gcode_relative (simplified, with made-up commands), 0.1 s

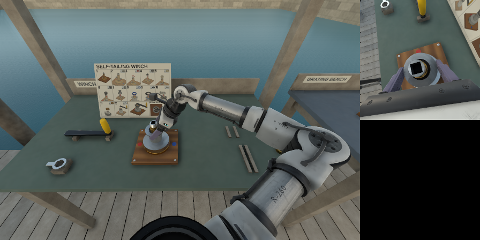R 693 57 118, 9 57 -82, 99 -15 0, 80. Base. Camera 253 -9 571, 73 -7 -68, -10 -99 0

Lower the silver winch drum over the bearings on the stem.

G91 G1 X0.0 Y0.0 Z0.0 A0.0 B0.0 C0.0 S94.5
